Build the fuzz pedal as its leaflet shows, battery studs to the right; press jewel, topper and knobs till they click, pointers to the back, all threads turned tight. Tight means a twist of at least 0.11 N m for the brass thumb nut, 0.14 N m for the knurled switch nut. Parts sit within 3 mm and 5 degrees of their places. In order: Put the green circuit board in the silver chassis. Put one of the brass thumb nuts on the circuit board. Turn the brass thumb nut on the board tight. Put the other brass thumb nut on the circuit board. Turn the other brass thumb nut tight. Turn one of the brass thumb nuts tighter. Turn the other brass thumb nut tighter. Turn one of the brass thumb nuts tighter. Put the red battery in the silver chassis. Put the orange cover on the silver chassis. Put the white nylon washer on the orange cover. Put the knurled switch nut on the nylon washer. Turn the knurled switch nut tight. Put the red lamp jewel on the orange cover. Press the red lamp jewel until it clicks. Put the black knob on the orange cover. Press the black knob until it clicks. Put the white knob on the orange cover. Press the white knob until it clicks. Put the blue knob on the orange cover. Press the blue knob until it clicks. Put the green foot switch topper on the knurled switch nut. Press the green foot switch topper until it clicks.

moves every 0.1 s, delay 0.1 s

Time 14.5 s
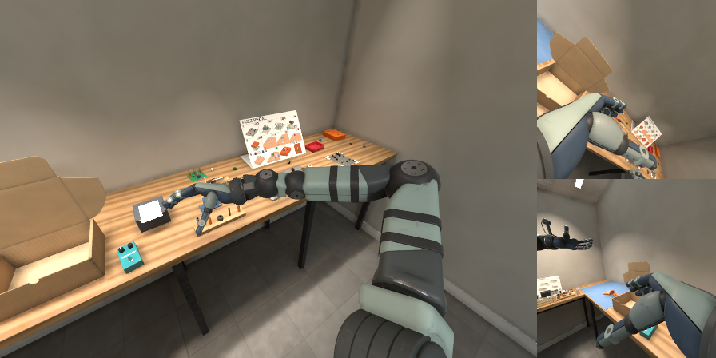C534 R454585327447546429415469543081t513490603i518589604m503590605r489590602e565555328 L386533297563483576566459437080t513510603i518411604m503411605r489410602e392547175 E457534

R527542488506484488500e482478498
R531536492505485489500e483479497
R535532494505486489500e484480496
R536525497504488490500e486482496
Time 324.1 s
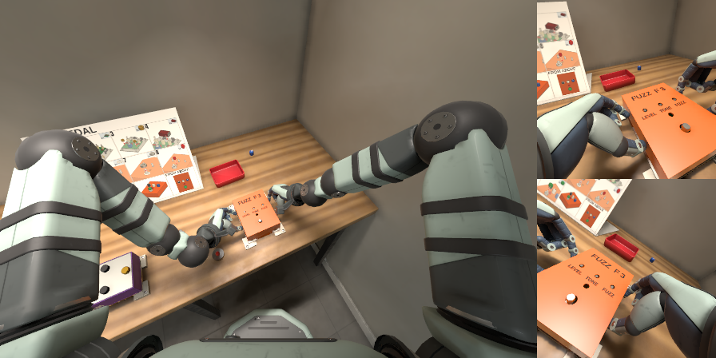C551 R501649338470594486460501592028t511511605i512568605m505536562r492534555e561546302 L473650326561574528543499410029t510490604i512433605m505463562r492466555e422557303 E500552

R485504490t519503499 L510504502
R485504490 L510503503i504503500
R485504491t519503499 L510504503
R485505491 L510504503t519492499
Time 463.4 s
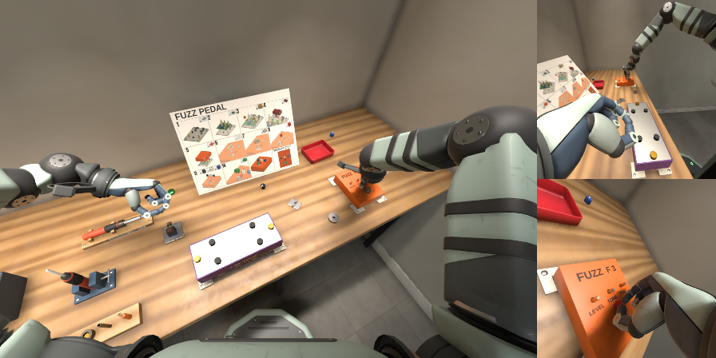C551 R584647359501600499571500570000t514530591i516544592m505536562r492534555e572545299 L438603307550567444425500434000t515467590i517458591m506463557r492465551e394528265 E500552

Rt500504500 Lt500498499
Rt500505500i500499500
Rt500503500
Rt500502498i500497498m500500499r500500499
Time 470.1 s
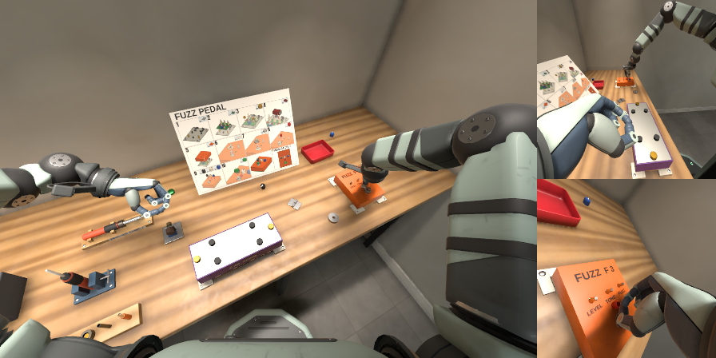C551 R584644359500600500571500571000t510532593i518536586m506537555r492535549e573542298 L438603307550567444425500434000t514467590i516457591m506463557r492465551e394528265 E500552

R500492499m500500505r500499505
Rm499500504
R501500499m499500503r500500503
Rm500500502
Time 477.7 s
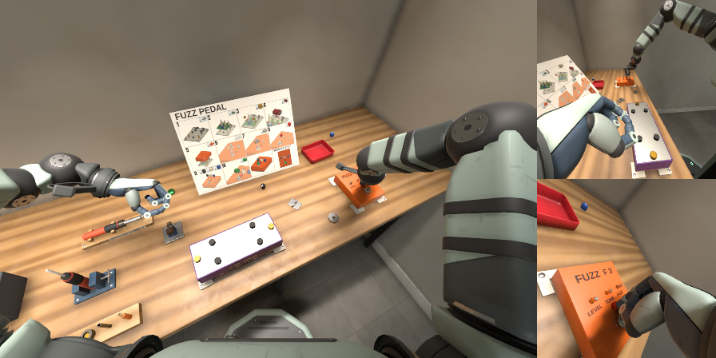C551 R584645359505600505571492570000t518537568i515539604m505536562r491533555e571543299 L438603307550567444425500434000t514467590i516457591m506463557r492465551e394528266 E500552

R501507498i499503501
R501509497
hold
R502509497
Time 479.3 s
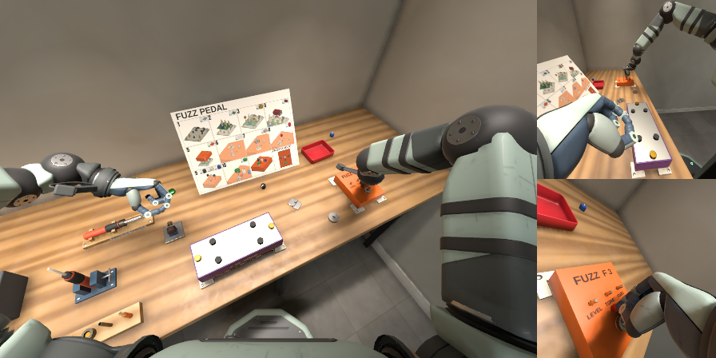C551 R585646360506600507571491570000t518537568i515536602m505536562r491533555e571545300 L438603308550567444425500434000t514467590i516457591m506463557r492465551e395529267 E500552

R501515495i499505503
R501516495i499502502
R502518495i499506503
R501519494i499505502
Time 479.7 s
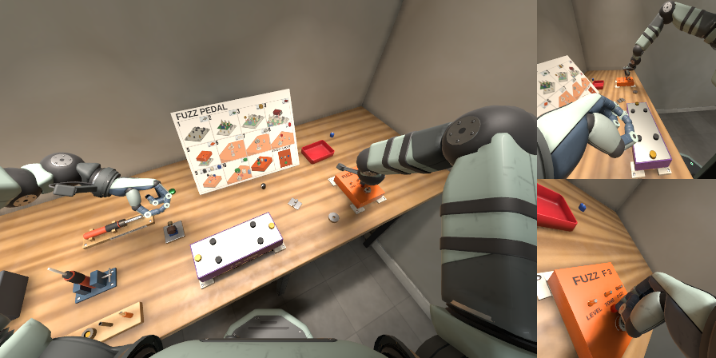C551 R585646361506600508571491570000t518537568i516533601m505536562r491533555e571545301 L438603308550567445425501434000t514467590i516457591m506463557r492465551e395529267 E500552

Ri499504502
Ri499505503
hold
R499518493497500500500i499504503
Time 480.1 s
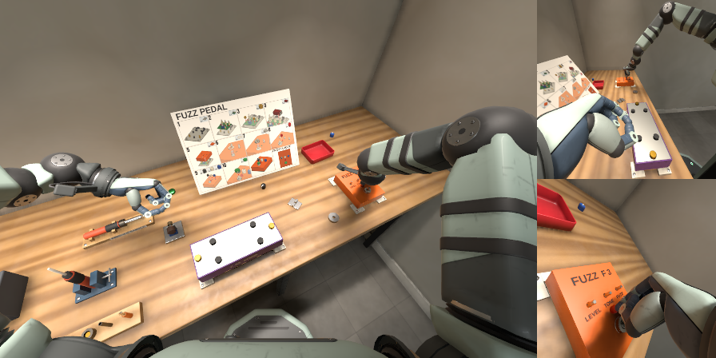C551 R586647361506600508571491570000t518537568i516532600m505536562r491533555e572545301 L438603308550567444425500434000t514467590i516457591m506463557r492465551e395529267 E500552

Ri499503502
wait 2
R499520492
R499521492
R499522492
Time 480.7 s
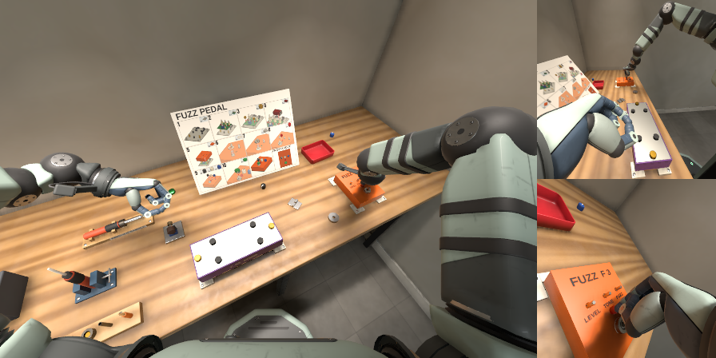C551 R586647361506599508571490570000t518537568i516530599m505536562r491533555e571546301 L438603308550567445425501434000t514467590i516457591m506463557r492465551e395529267 E500552

R499524492i499505503
hold
hold
R498523491i498508504
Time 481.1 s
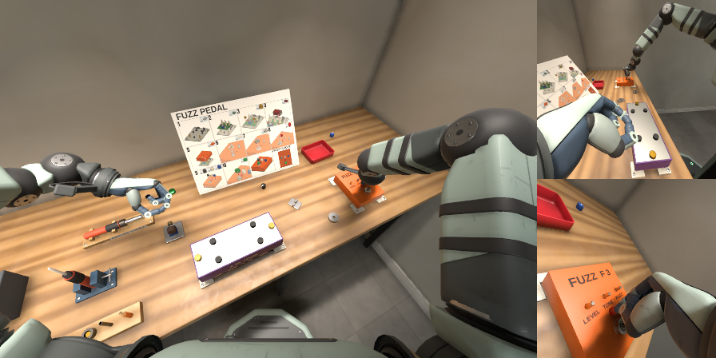C551 R585650360505600506571493570000t518537567i517526597m505536562r491533555e572547301 L438603308550567444425500434000t514467590i516457591m506463557r492465551e395529267 E500552

Ri498508505
Ri498510506
hold
R503507497i497513507
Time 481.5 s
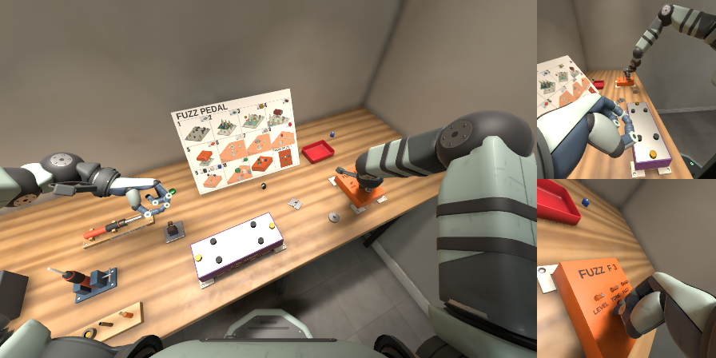C551 R585650360505600506571492570000t518536568i517525597m505536562r491533555e572548301 L438603308550567444425501434000t514467590i516457591m506463557r492465551e395529267 E500552

R502500497i498511506
R501491497i497514507
R500483498
R500479499i498511505
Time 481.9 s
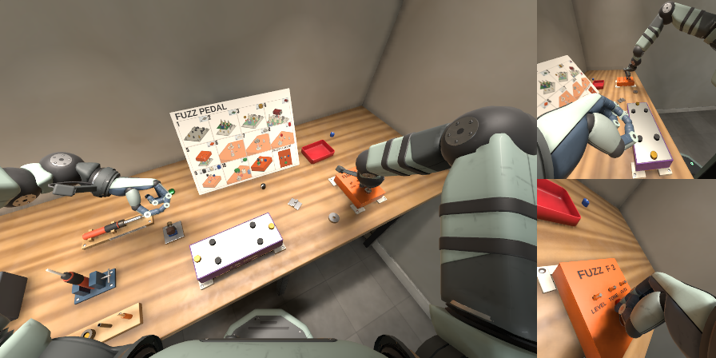C551 R584646358505600505571493570000t518537567i515535602m505536562r491533555e571544299 L438603307550567444425500434000t514467590i516457591m506463557r492465551e394528265 E500552

R500482498
R500488498i500501501
R500495499
hold
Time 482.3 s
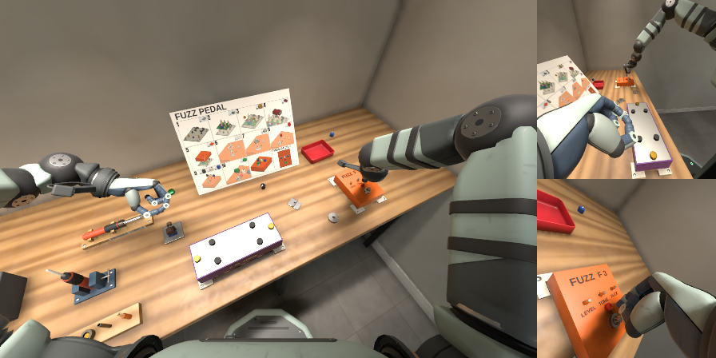C551 R584641358506600505571492570000t518537567i515541605m505536562r491533555e571540297 L438603307550567444425500434000t514467590i516457591m506463557r492465551e394528266 E500552

hold
hold
Rt500500501i500501500
Rt499500511i499511503m500501506
Rt497488529i500524504m499509525
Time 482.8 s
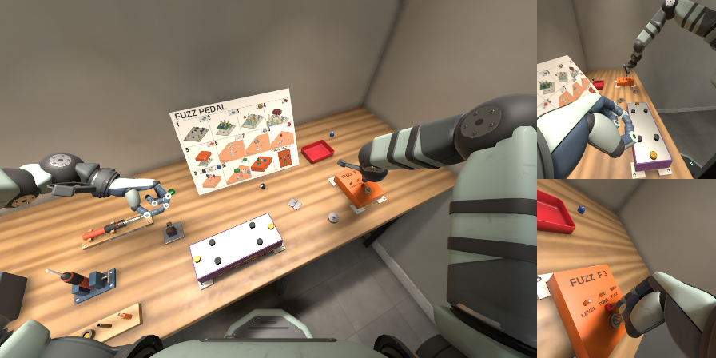C551 R584641358506600505571492570000t518537570i515542605m505536564r491533555e570540297 L438603307550567444425500434000t514467590i516457591m506463557r492465551e394528265 E500552

Rt496465535i502540502m499532540
Rt496456523i503534498m500550533
Rt498464507i505521497m501544516
Rt499483499i504513497m501520502
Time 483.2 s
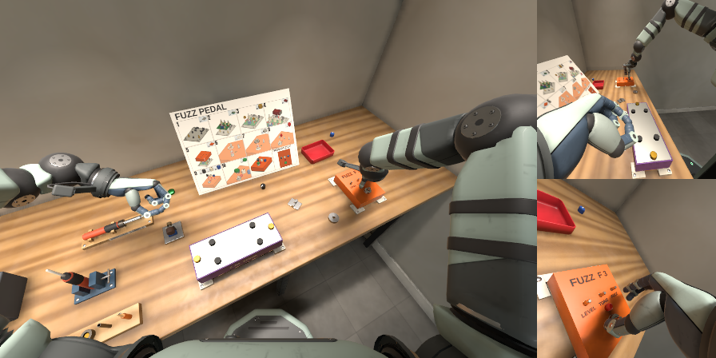C551 R584641358506600505571492570072t513497605i517582606m504581606r491533555e570540297 L438603307550567444425500434000t514467590i516457591m506463557r492465551e394528265 E500552

Rt500494499m501508500
Rt500497499
Rt499500500i500499500m501500500
Rt500508501i500495501m500496500
R501500499500500501500t500509501i500495501
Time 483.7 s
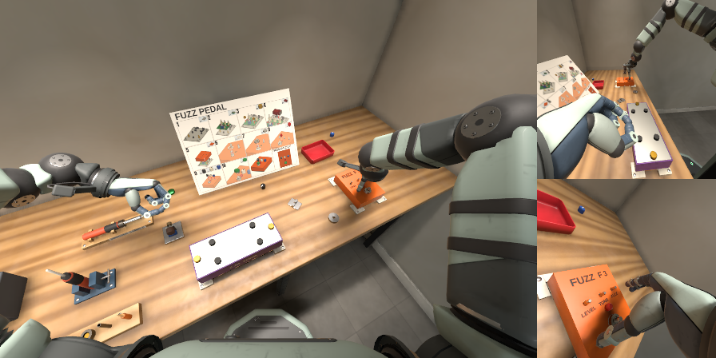C551 R584641358506600505571492570081t513492604i520586605m506587605r491533555e570540297 L438603307550567444425500434000t514467590i516457591m506463557r492465551e394528265 E500552

R500500499499500501500i500494501m500496500
Rt500505500i500495500m500496500
R500500500t500505500m500496500
R501500500500500501500t500505500i500497500m500496500
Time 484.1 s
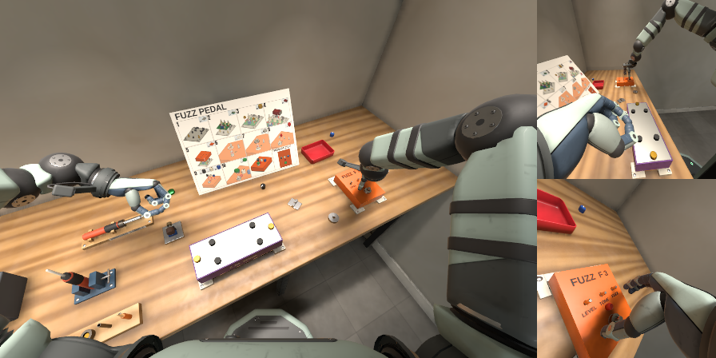C551 R584641358505600504571494570066t513501604i520579606m505582606r491533555e571540297 L438603307550567444425500434000t514467590i516457591m506463557r492465551e394528265 E500552

Rt500506500i500496500m500496500
R501500499499500501500t500506500m500495500
Rt500505500i500497500m500495500
Rt500504500i500496500m500495500
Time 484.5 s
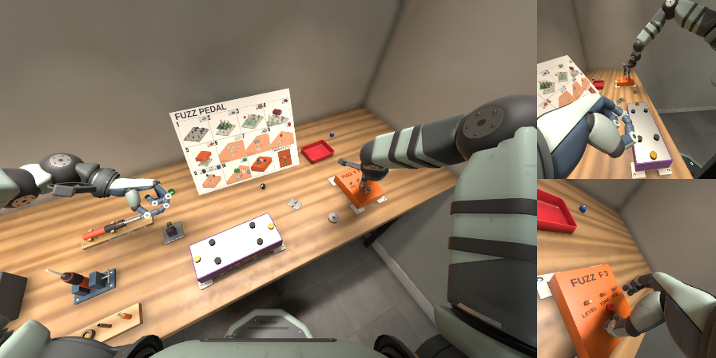C551 R584641359504600503571495570055t513508604i520575606m505576606r491533555e571540297 L438603307550567444425500434000t514467590i516457591m506463557r492465551e394528265 E500552

R500500499499500501500t500504500m500495500
R500501499t500504500i500497500m500495500
Rt500504500i500496500m500495500
R501500499500500501500t500503500i500496500m500495500
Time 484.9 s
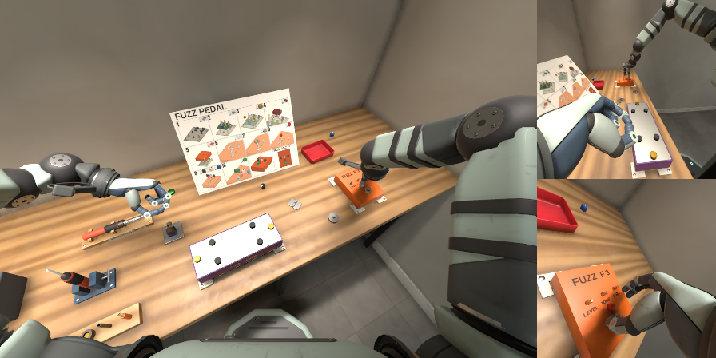C551 R583642359503600502571497570045t513512604i520571606m505570606r491533555e571540297 L438603307550567444425500434000t514467590i516457591m506463557r492465551e394528265 E500552

Rt500503500i500496500m500495500
R500500499t500503500i500496500m500495500
R500500499499500501500t500503500i500495500m500494500
Rt500504500i500495500m500494500
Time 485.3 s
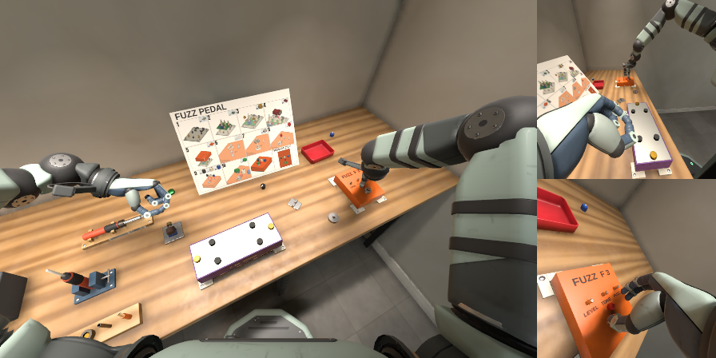C551 R583642359501600501571498570036t513516604i520566606m505563606r491533555e572541297 L438603307550567444425500434000t514467590i516457591m506463557r492465551e394528265 E500552

R501500500i500494500m500494500
Rt500504500i500494500m500494500
R500500499499500501500t500504500i500494500m500494500
Rt500504500i500494500m500494500
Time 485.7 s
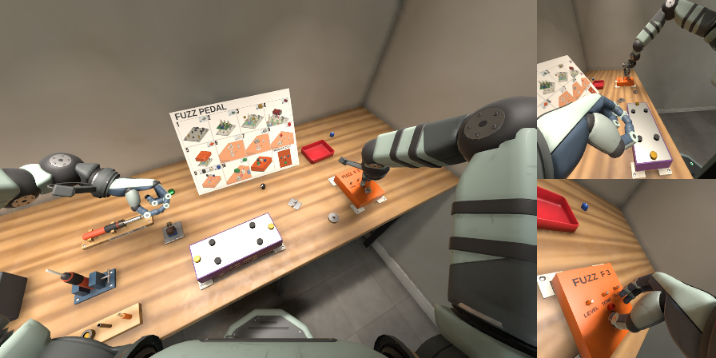C551 R583642359501600500571500570024t513520605i520558606m505556606r491533555e572541297 L438603307550567444425500434000t514467590i516457591m506463557r492465551e394528265 E500552

R500500499t500504500i500494500m500494500
R500501499499500501500t500504500i500494500m500494500
Rt500504500i500494500m500494500
Rt500505500i500494500m500494500
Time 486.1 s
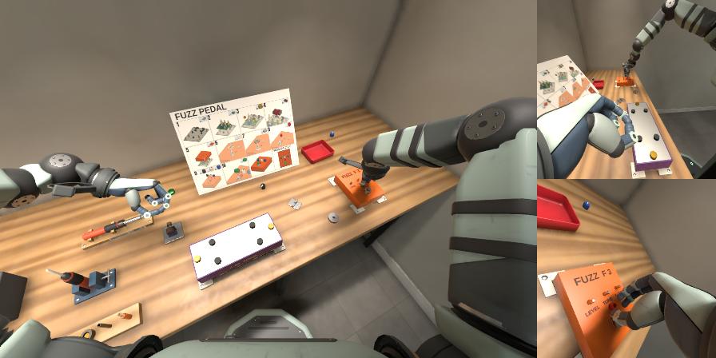C551 R583643359499600499571501570012t513525605i520551606m505548606r491533555e572541297 L438603307550567444425500434000t514467590i516457591m506463557r492465551e394528265 E500552

Rt500505500i500493500m500494500
Rt499505500i500493500
Rt499505500i500494499m500497499
Rt500505500
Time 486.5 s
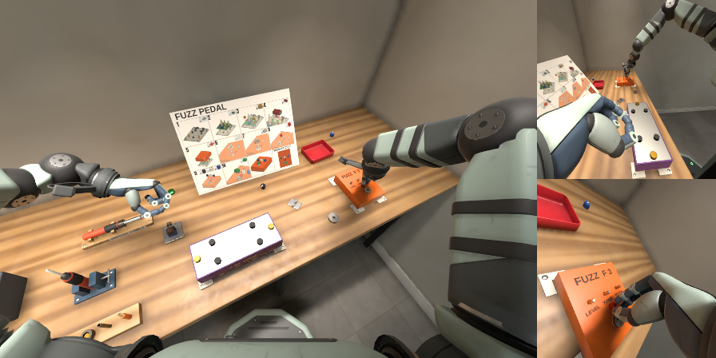C551 R583643359499600499571501570000t512531605i520542606m505542605r491533555e572541297 L438603307550567444425500434000t514467590i516457591m506463557r492465551e394528265 E500552

Rt500506500
Rt500502500i500499500m500499500
Rt501507497i499496499m500496498r500500499
R501500499t501512495i498494498m499494497r500500498
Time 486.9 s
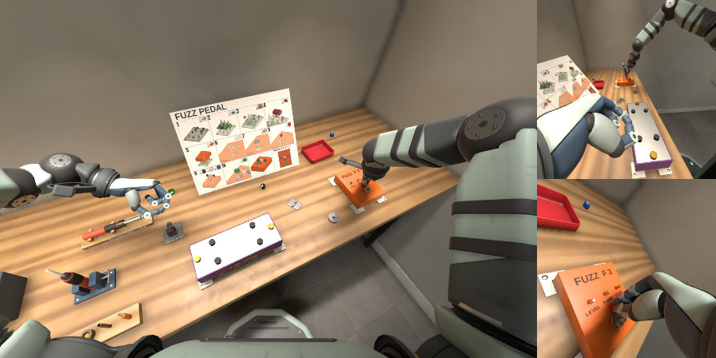C551 R583643359499600499571501570000t513534605i520542605m506542605r491533555e572541297 L438603307550567444425500434000t514467590i516457591m506463557r492465551e394528265 E500552

R501502500r500500497
R501503500t500504499i500499499m500499499
R501503500501500499500r500500498
R501502500r500501498
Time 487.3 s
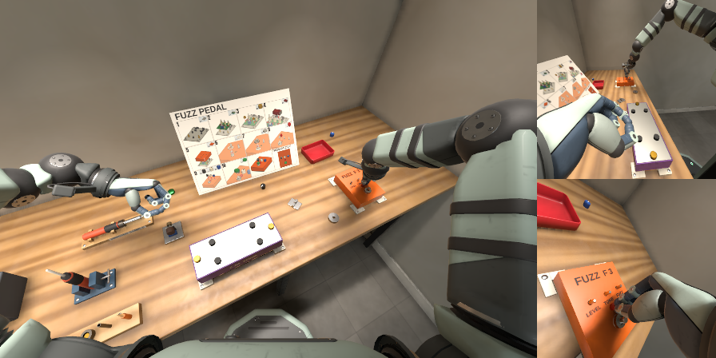C551 R583644359500600499571500570000t512534604i520540605m505541605r491533552e572542298 L438603307550567444425500434000t514467590i516457591m506463557r492465551e394528265 E500552

R501502499
R501502499
R501503499
R500503498
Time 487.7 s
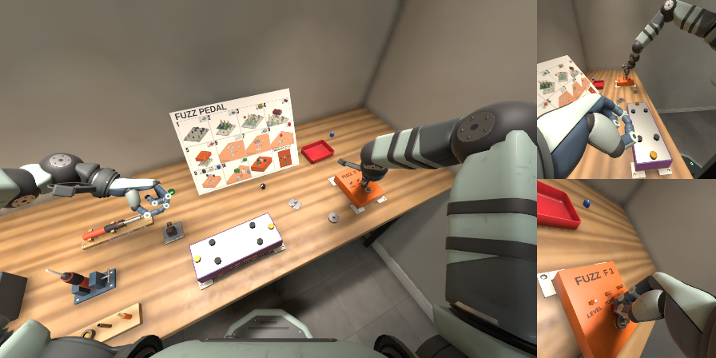C551 R584645359500600500571500570000t512534605i520539605m506541605r491534551e572543298 L438603307550567444425500434000t514467590i516457591m506463557r492465551e394528265 E500552

R500503498499500500500
R500503498t501504498
R500504498
Rt502512495i499497498m499496498
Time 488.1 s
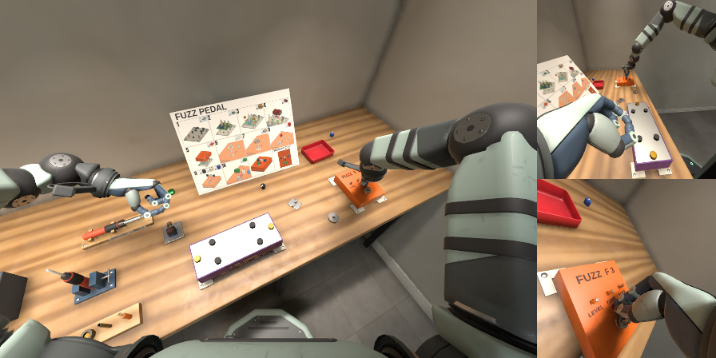C551 R584646359501600499571500570000t512533604i520539605m505540604r491534551e572544299 L438603307550567444425500434000t514467590i516457591m506463557r492465551e394528266 E500552

Rt502520492i498493497m499493497r500501499
R501503498t503520492m499493497r500501498
Rt502517493i497493497m499493497
Rt501511496i498496498m499496499
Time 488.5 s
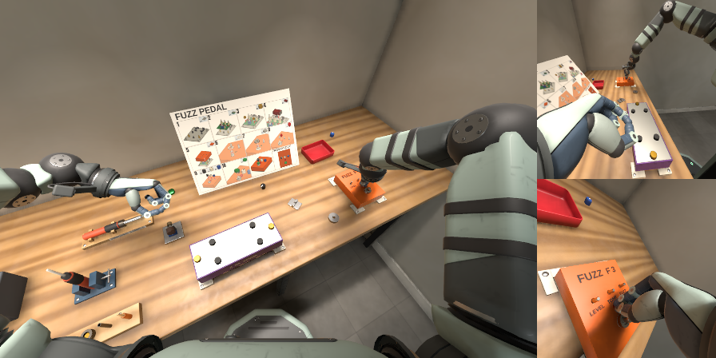C551 R583646359500600499571500570000t513536604i520538604m505538603r491535549e572544299 L438603307550567444425500434000t514467590i516457591m506463557r492465551e394528266 E500552

R501500499t501506498i499498499m500499500
R502497499m500499500r500499501
R502494500i499500500m500501500r500499502
R502493500
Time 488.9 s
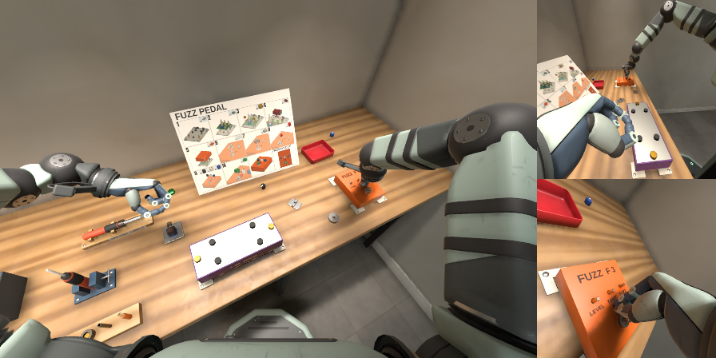C551 R583645359500600499571501570000t512534604i519539604m505539604r491535550e571543298 L438603307550567444425500434000t514467590i516457591m506463557r492465551e394528265 E500552

R502495500501500500500t501510496i499498499m500498498
Rt502512496i499496498m500496498
Rt502513495m500496498r500501499
Rt502514495i499495498
Rm499495497r500501498
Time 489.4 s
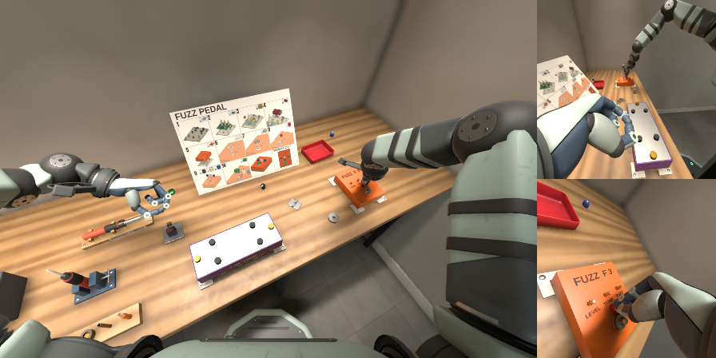C551 R584644359500600500571500570000t512536604i520539604m505539604r491535550e572542298 L438603307550567444425500434000t514467590i516457591m506463557r492465551e394528265 E500552

Rt500504499i500503501m500502500
Rt499496500i500504501m499504500r500500498
Ri500504501m499504500r500500499
Ri500504501m499505501
Ri500504501
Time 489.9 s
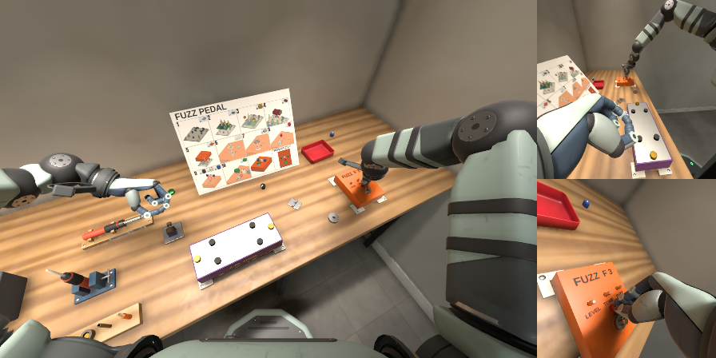C551 R584644359500600500571500570000t511533604i519540605m504543604r491536548e572542298 L438603307550567444425500434000t514467590i516457591m506463557r492465551e394528265 E500552

Ri500504501
Ri500504501
Ri499504501
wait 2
R500501500i500504501
R499503501
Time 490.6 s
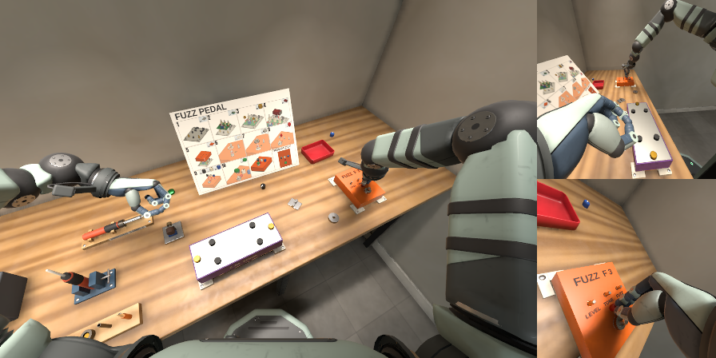C551 R584644360501600500571500570000t511532604i517541605m504546605r491536548e572543298 L438603307550567444425500434000t514467590i516457591m506463557r492465551e394528265 E500552

R499503500
R500503499
R500503499i500504501
R500503499
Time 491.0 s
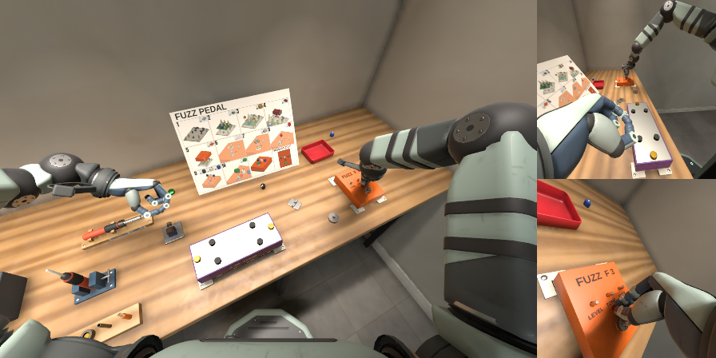C551 R583646360501600500571500570000t511532604i517542605m504547605r491536548e571544299 L438603307550567444425500434000t514467590i516457591m506463557r492465551e394528265 E500552

R500504498499500500500m499500500
R500505498t501500501
Rt502500501
hold
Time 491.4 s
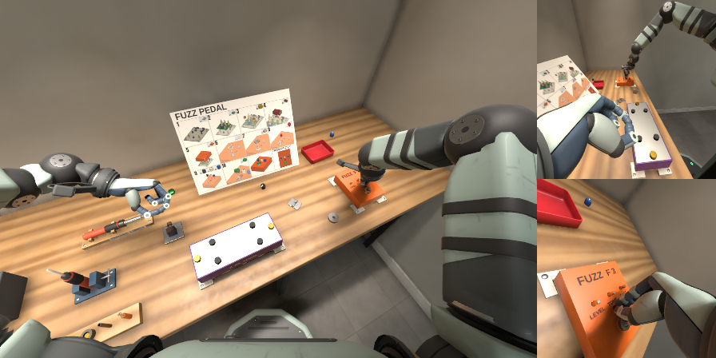C551 R583646360501600499571500570001t511532605i517542605m503547605r491536548e571545299 L438603307550567444425500434000t514467590i516457591m506463557r492465551e394528266 E500552

Rt503501500m500498500
Rt503502499m501498500
Rt503503499
R501504498
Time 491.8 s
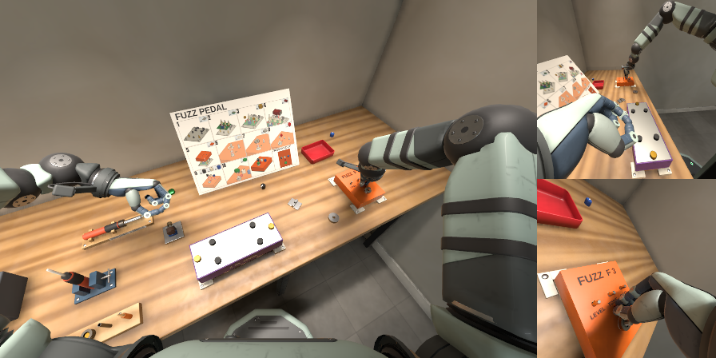C551 R583646360501600499571500570001t513531605i517542605m503547606r491536548e571545299 L438603307550567444425500434000t514467590i516457591m506463557r492465551e394529266 E500552

R500505498499500501500t501501500m500500499
R500506498m500499499
R500507497m500499498
R500508497t500502499m500498498
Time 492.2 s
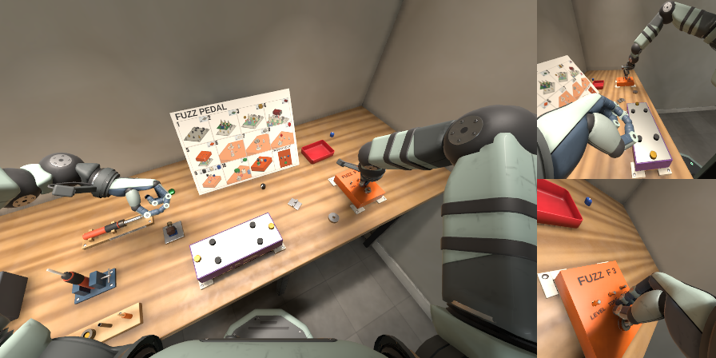C551 R583647361500600499571500570001t513531605i517542605m503548605r491536548e571545300 L438603307550567444425500434000t514467590i516457591m506463557r492465551e394529266 E500552

R500509497t500503499m501497499
Rm501496500
hold
hold
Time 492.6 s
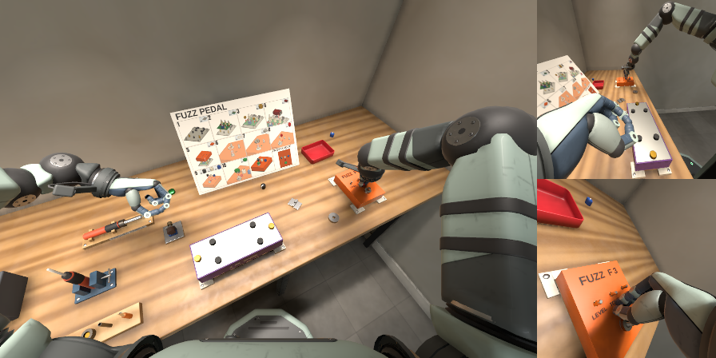C551 R583648360500600499571501570003t514531605i517543606m504549606r491536548e571546300 L438603307550567444425500434000t514467590i516457591m506463557r492465551e394529266 E500552

R501504496499500500500t499502499i500501500m500496499
Rt498503499
R500503496t498504499
R500502496t497506499i500502501
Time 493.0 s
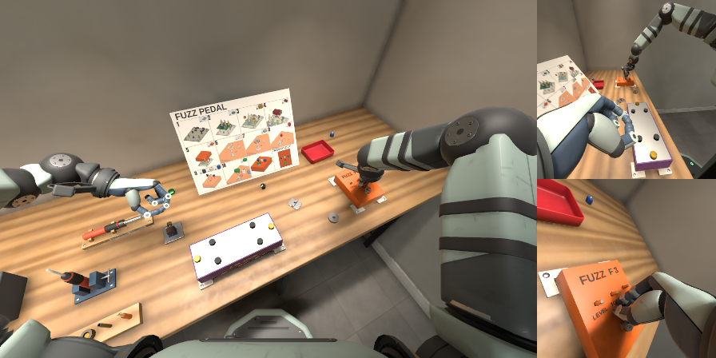C551 R583648360501600499571501570003t514530605i517543606m503549606r491536548e571546300 L438603307550567444425500434000t514467590i516457591m506463557r492465551e394528266 E500552

R501501496t497507499m500497500
R501500496t497508498
R501500497t498509497i500498499
hold
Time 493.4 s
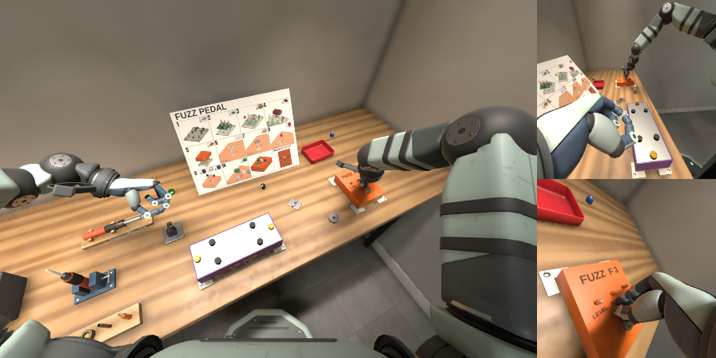C551 R583648360500600498571501570004t512532605i518546607m503550607r491536548e571545299 L438603307550567444425500434000t514467590i516457591m506463557r492465551e394528265 E500552

hold
hold
Rt500493500i500504501m501504500
Rt500495499
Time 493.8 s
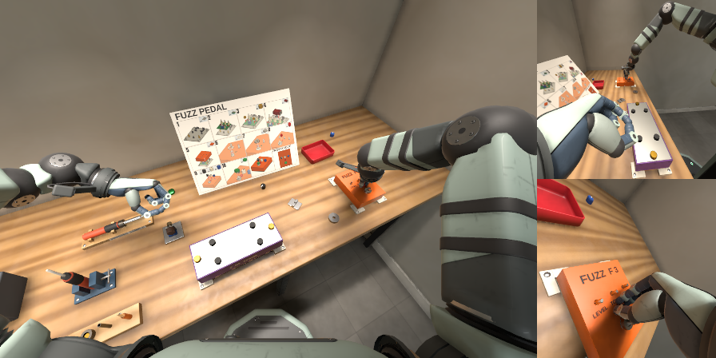C551 R583648360501600498571501570005t512531605i518547606m503551607r491536548e571545299 L438603307550567444425500434000t514467590i516457591m506463557r492465551e394528265 E500552

Rt501495499i499504501
Rt500496499i499504500m500504499
Rt500498500i499504500m500504499
Rt499500501i500504500m499501499
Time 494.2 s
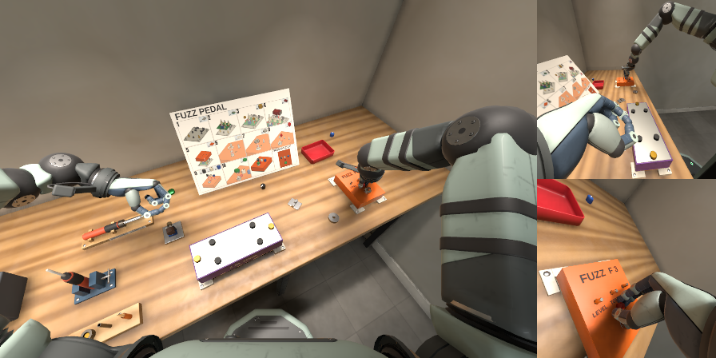C551 R583648360500600498571501570014t513526604i517550607m504555606r491536548e571545300 L438603307550567444425500434000t514467590i516457591m506463557r492465551e394528266 E500552

Ri501502500m499498499
Ri502500500m500497499
Rt500501500i502497500m500497500
Ri501496500
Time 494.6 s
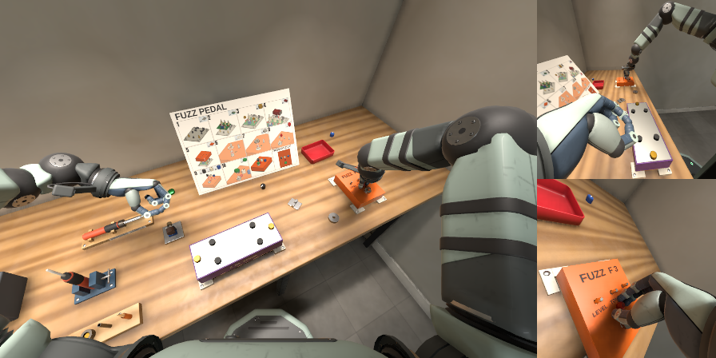C551 R583648360501600498571501570014t512526605i518551607m503554605r491536548e571545300 L438603307550567444425500434000t514467590i516457591m506463557r492465551e394528266 E500552

Rm500499500
Ri499496499
Ri498497499
R500499499i498498499
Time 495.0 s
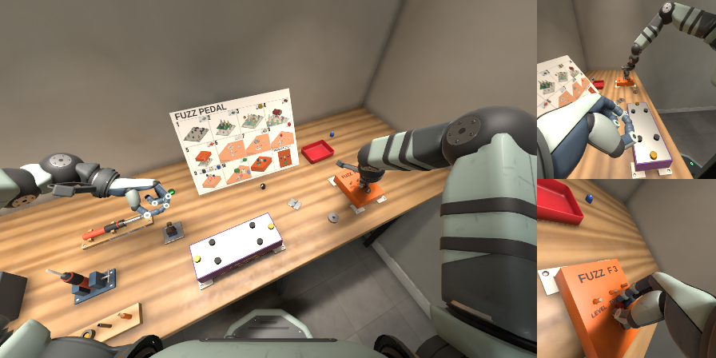C551 R583648360500600498571501570011t512527605i519548607m503552605r491536548e571545299 L438603307550567444425500434000t514467590i516457591m506463557r492465551e394528265 E500552

R501492498i498501500
R502485498i499503500
R504483498501500500500i500503500
R505487498502500500500i501504500
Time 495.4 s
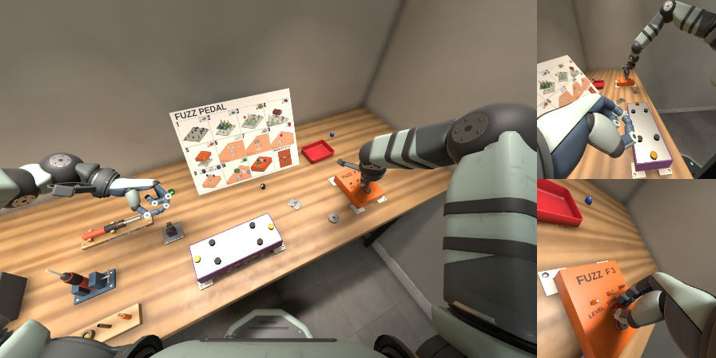C551 R583644359500600498571501570011t512527605i517549606m503552605r491536548e571542297 L438603307550567444425500434000t514467590i516457591m506463557r492465551e394528265 E500552

R504493498t500501500
R502498499
hold
Ri500500499
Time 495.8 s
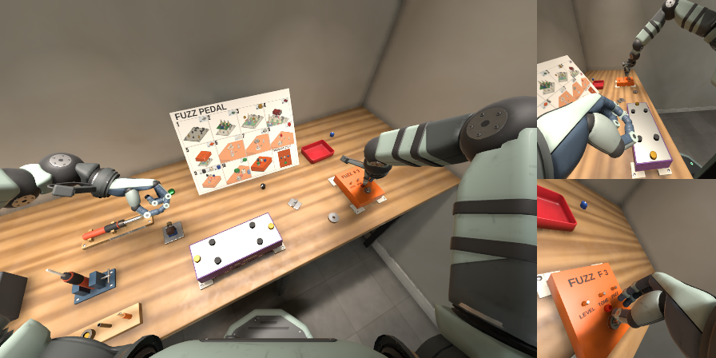C551 R585641359500600499571500570012t512527605i517553606m503552605r491536548e572541297 L438603307550567444425500434000t514467590i516457591m506463557r492465551e394528265 E500552

Ri500501500
Rt500495501i500507501m500497497
Rt500483502i499518502m501487486r500499501
Rt500472501i496529499m501485472r500499504
